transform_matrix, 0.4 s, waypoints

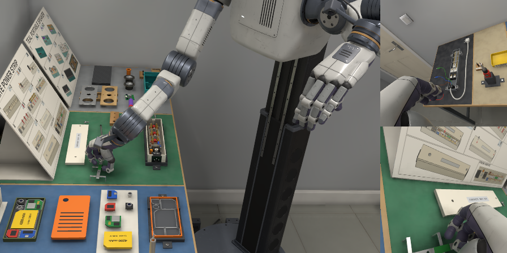R 557 -154 11, 0 0 -100, 24 -97 0, 14, tips 17 27 106, 17 68 107, 6 43 74, -10 40 66, -22 39 60. L 428 455 466, 0 0 -100, -100 0 0, 96, tips 15 12 123, 21 -106 124, 4 -106 125, -13 -107 122, -28 -104 102. Base. Camera 1131 881 846, -58 -65 -49, -78 62 10
right matrix: 0.970 0.242 -0.003 0.557 0.242 -0.970 0.001 -0.154 -0.003 -0.002 -1.000 0.011; gripper: 0.014; thumb: 0.017 0.027 0.106; index: 0.017 0.068 0.107; middle: 0.006 0.043 0.074; ring: -0.010 0.040 0.066; little: -0.022 0.039 0.060
left matrix: -0.001 -1.000 0.000 0.428 -1.000 0.001 0.000 0.455 0.000 0.000 -1.000 0.466; gripper: 0.096; thumb: 0.015 0.012 0.123; index: 0.021 -0.106 0.124; middle: 0.004 -0.106 0.125; ring: -0.013 -0.107 0.122; little: -0.028 -0.104 0.102
base: 0.000 0.000 0.000

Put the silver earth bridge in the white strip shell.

right matrix: 0.970 0.243 -0.003 0.556 0.243 -0.970 0.002 -0.153 -0.003 -0.003 -1.000 0.010; gripper: 0.007; thumb: 0.017 0.032 0.106; index: 0.017 0.064 0.107
